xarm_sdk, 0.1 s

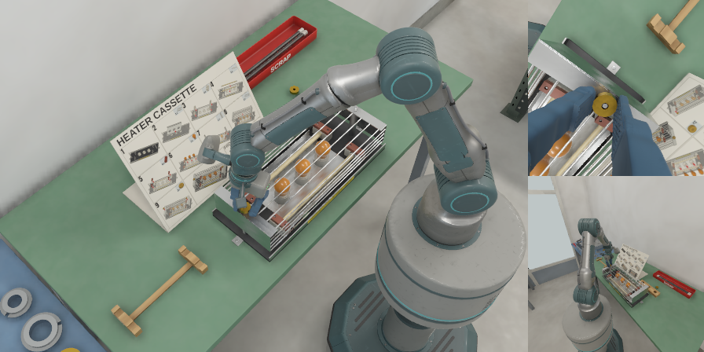R 422 350 129, 11 5 -99, 91 40 12, 28. Base. Camera -171 858 1347, 41 -41 -82, -72 -69 -2
arm.set_servo_cartesian([422.1, 349.8, 128.6, 172.9, -0.1, 113.6])
arm.set_gripper_position(264)
base.move(0.0, 0.0, 0.0)

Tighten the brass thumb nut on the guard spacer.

arm.set_servo_cartesian([422.0, 342.3, 128.3, 172.9, 0.0, 82.1])
arm.set_gripper_position(178)
base.move(-0.1, 0.1, 0.0)
